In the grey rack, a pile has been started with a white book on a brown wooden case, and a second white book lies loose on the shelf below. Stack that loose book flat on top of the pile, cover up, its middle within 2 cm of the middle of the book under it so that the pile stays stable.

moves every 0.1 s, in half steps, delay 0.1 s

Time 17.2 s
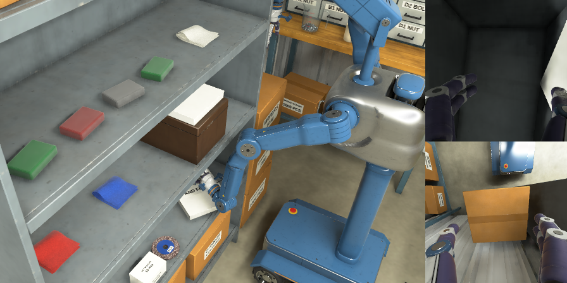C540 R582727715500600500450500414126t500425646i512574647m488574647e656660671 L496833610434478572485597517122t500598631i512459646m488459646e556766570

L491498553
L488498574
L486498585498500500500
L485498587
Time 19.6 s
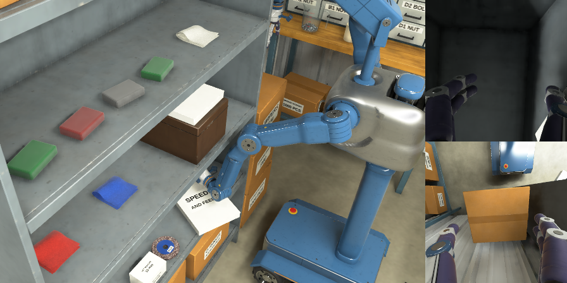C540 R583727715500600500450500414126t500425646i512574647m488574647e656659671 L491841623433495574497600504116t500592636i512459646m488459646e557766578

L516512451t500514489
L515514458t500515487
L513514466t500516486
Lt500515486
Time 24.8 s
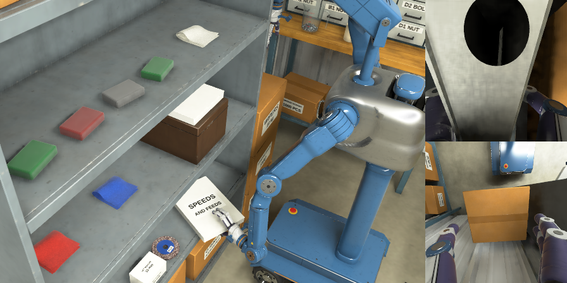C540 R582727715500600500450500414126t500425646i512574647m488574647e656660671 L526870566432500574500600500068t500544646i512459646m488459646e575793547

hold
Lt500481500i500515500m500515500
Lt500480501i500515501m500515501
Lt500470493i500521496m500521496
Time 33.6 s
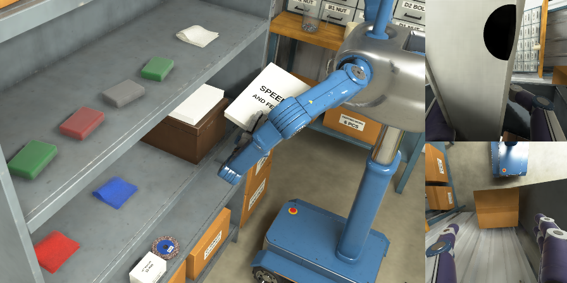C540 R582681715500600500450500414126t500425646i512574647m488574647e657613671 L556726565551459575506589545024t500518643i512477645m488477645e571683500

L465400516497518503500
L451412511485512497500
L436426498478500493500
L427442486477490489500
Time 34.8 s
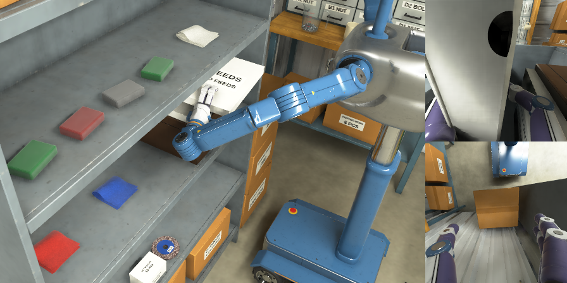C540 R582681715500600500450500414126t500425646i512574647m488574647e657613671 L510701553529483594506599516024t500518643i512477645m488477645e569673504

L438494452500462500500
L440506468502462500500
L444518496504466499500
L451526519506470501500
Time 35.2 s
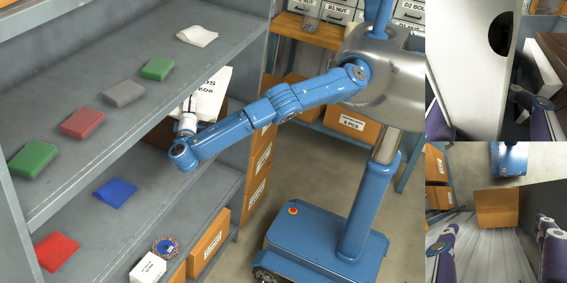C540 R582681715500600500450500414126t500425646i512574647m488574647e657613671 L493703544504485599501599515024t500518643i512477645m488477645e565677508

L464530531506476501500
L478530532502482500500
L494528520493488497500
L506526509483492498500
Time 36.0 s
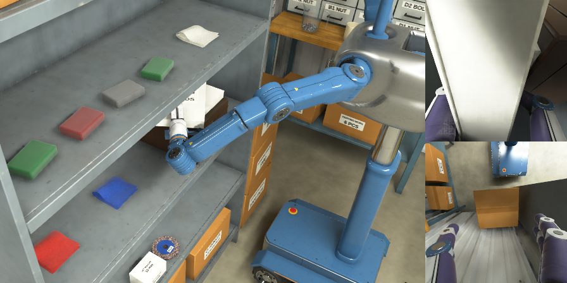C540 R582681715500600500450500414126t500425646i512574647m488574647e657613671 L482717550488497599501600503024t500518644i512478644m488477645e560681514

L513492501
hold
hold
Lt500492496i500493500m500493500
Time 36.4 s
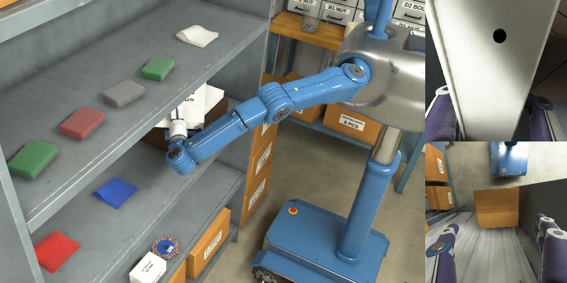C540 R582681715500600500450500414126t500425646i512574647m488574647e657613671 L482718550488498599501600502024t500519644i512478644m488477645e561680514

Lt500518500i500486500m500486500
L514490499t500517499m500486500
L514492499496500501500t500517499i500486499m500485499
Lt500510499i500493500m500494500
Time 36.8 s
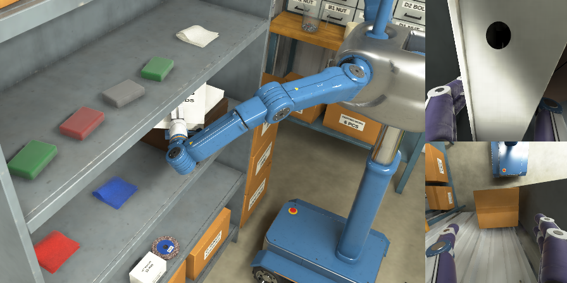C540 R582681715500600500450500414126t500425646i512574647m488574647e657613671 L482717550488498599500600502050t500532644i512466644m488466645e561680514

Lt500500501i500498501m500499501
L512494499498498500500t500496502i500502502m500503502
hold
hold
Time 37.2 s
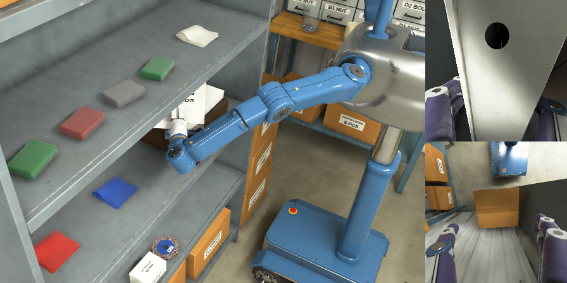C540 R582681715500600500450500414126t500425646i512574647m488574647e657613671 L482718550489500599500600500055t500535644i512462645m488463646e561680514

Li500501501
Lt500499501
hold
hold
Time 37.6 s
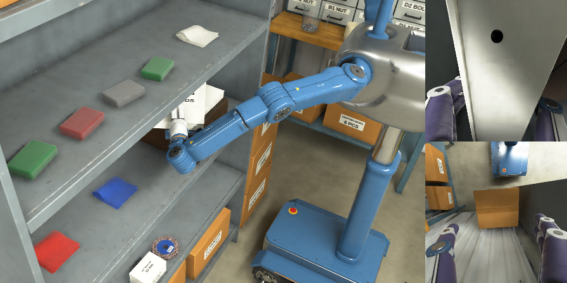C540 R582681715500600500450500414126t500425646i512574647m488574647e657613671 L482718550489500599500600500052t500533645i512464646m488464646e561680514

hold
L510494500
L511496502
hold
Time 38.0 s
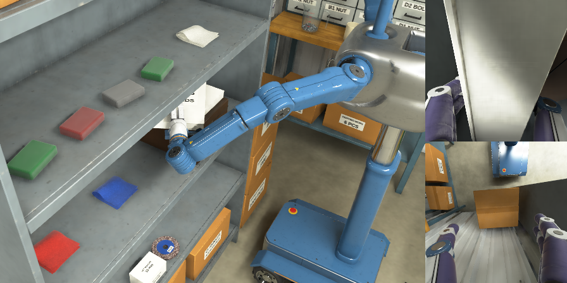C540 R582681715500600500450500414126t500425646i512574647m488574647e657613671 L482718550489500599500600500052t500532646i512464646m488464646e560680514

hold
hold
L513494483498496498500t500513499i500492500m500492500
L511498467496492499500t500525499i500480500m500480500
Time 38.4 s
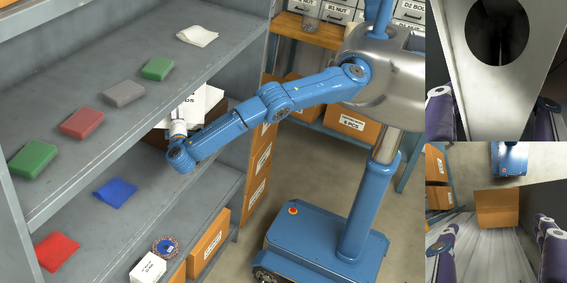C540 R582681715500600500450500414126t500425646i512574647m488574647e657613671 L482718550488500599500600500052t500532646i512464646m488464646e560680514

L510500453494490499500t500527500i500474500m500474500
L510500446491490498500t500519500
L511500440489488498500t500513500
L511502440489488498500m500496500
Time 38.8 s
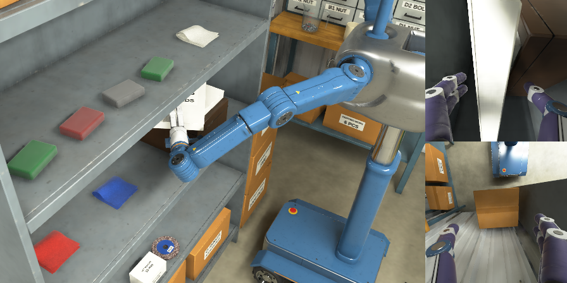C540 R582681715500600500450500414126t500425646i512574647m488574647e657613671 L481720537481506598502600494106t500561646i512438647m488438647e563683510

L513508440489488498500t500504500
L514516444489488498500t500501500
L515526458491488498500
L516536478493490495500
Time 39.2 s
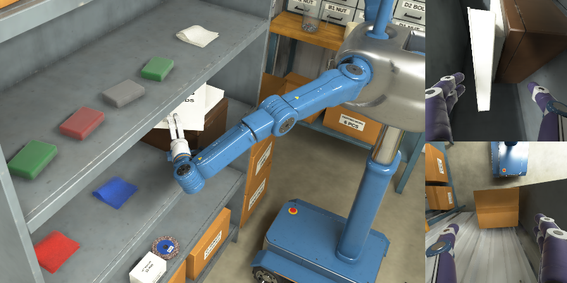C540 R582681715500600500450500414126t500425646i512574647m488574647e657613671 L481724526474513596503599488111t500564646i512437647m488437647e563689509

L517538492493492495500
L517532502493496497500
L515514505
hold
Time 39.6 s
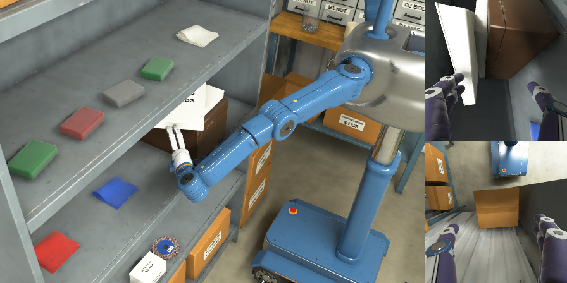C540 R582681715500600500450500414126t500425646i512574647m488574647e657613671 L481733523471518594507598484111t500564646i512437647m488437647e564693509

L514494507
hold
hold
hold
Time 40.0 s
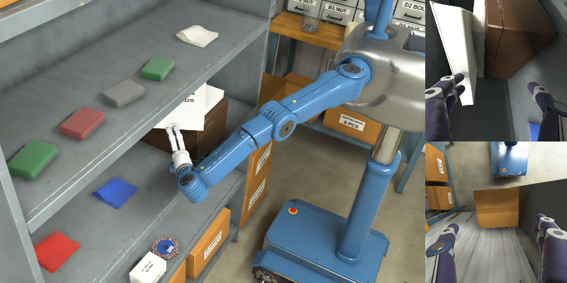C540 R582681715500600500450500414126t500425646i512574647m488574647e657613671 L481733523471518594507598484111t500564646i512437647m488437647e564693509

hold
L520494508498500500500
L527494512498504500500
L521490528496510501500
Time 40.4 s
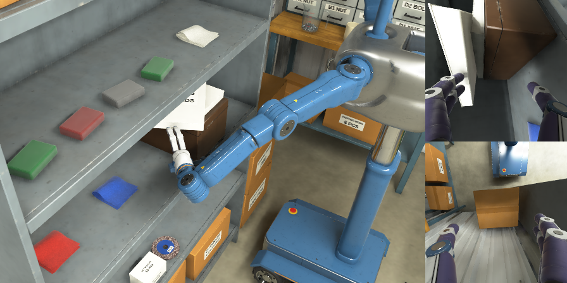C540 R582681715500600500450500414126t500425646i512574647m488574647e657613671 L482733524471518594506598483111t500564646i512437647m488437647e564692509

L511488547496516501500
L506488562496516499500
L505490569494514499500
L504486565494508499500
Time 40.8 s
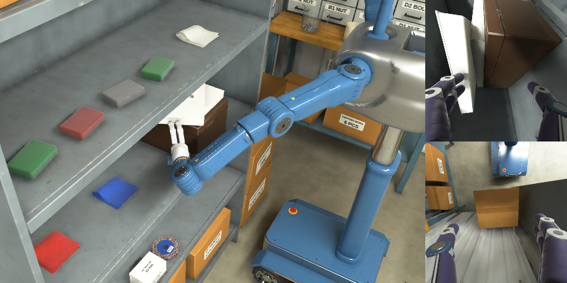C540 R582681715500600500450500414126t500425646i512574647m488574647e657613671 L482733532481520596505598480111t500564646i512437646m488437647e562692512

L508486554496504499500
L511486539498502500500
L512488528
L512490518498500500500i500498500
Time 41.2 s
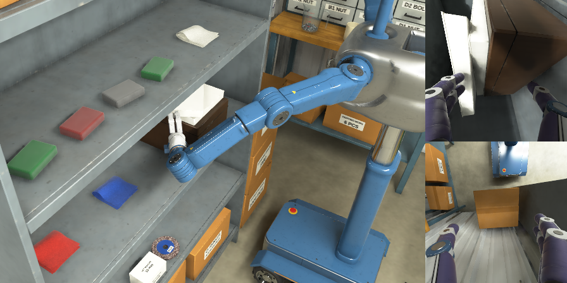C540 R582681715500600500450500414126t500425646i512574647m488574647e657613671 L481732542485522596504598479110t500564646i512438647m488437647e560684514

L510492508
hold
Li500498500
hold
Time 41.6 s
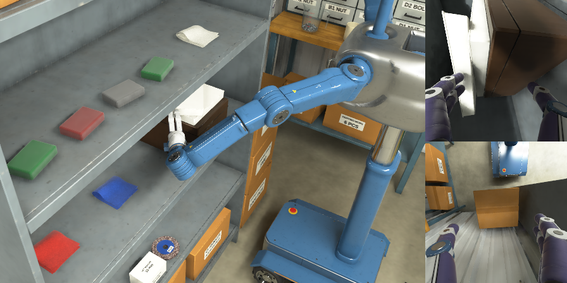C540 R582681715500600500450500414126t500425646i512574647m488574647e657613671 L481732543485522597503598479111t500564646i512437647m488437647e560684514

L515492501
L516492490
L517492474496498499500
L516494460496494499500i500501500
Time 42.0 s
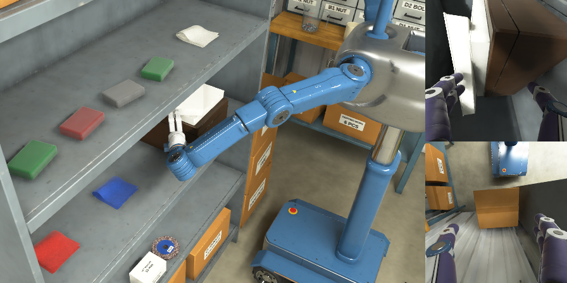C540 R582681715500600500450500414126t500425646i512574647m488574647e657613671 L481732541485522596504597478111t500564646i512436647m488437647e560684514

L514496452494488499500
L515496447491482498500
L514494442491480498500
L513494448491482498500
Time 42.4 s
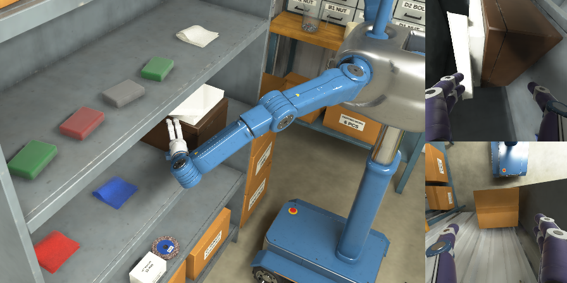C540 R582681715500600500450500414126t500425646i512574647m488574647e657613671 L481732530477527594507596474111t500564646i512437647m488437647e563685510

L512496460491486498500
L511494483
hold
hold
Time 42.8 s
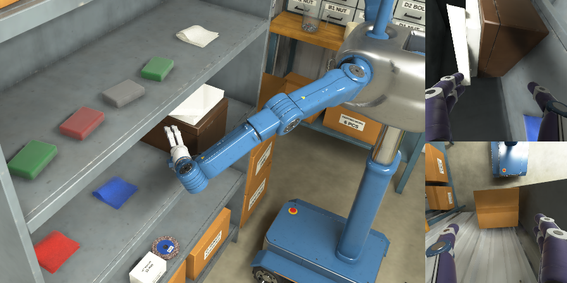C540 R582681715500600500450500414126t500425646i512574647m488574647e657613671 L480733523470531590511595471111t500564646i512437647m488437647e566685506

hold
hold
hold
L515490503
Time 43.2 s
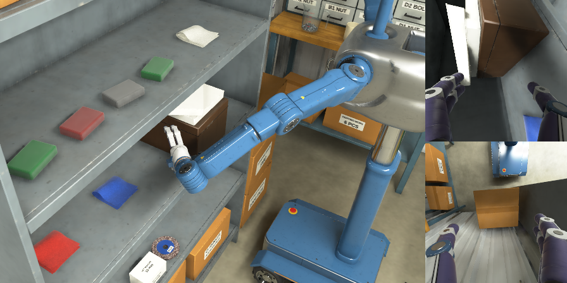C540 R582681715500600500450500414126t500425646i512574647m488574647e657613671 L480733523470531590510595471111t500564646i512437647m488437647e566685506

hold
hold
hold
hold
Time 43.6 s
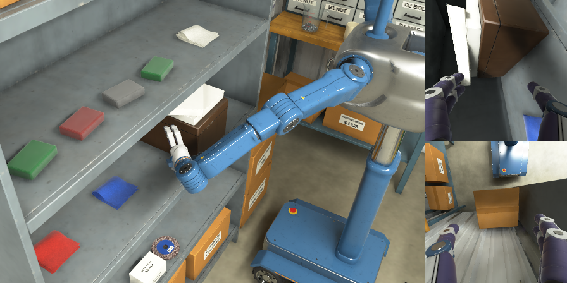C540 R582681715500600500450500414126t500425646i512574647m488574647e657613671 L480733523470531590510595471111t500564646i512437647m488437647e566685506

hold
hold
hold
hold
